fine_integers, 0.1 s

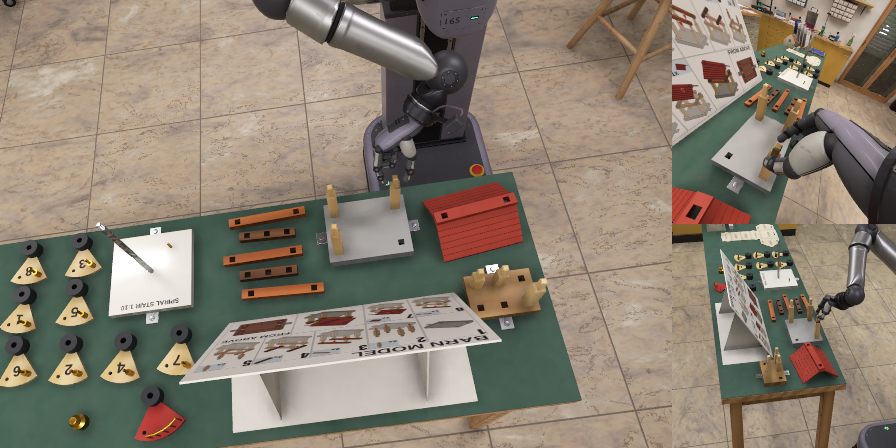R 448 -187 127, 50 0 -86, -3 -100 -2, 15, tips 13 20 105, 13 58 105, 6 37 62, -8 33 55. Base. Camera 930 -272 958, -44 -3 -90, 11 99 -9
44770,-18677,12726,-30213,590,-8129,1504,1286,2001,10471,1272,5847,10533,565,3682,6183,-847,3341,5485,0,0,0

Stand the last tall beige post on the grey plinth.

46616,-17060,16364,-29885,-1239,-8015,1464,1289,2013,10472,1262,5818,10531,562,3695,6213,-848,3351,5474,-12,-14,0
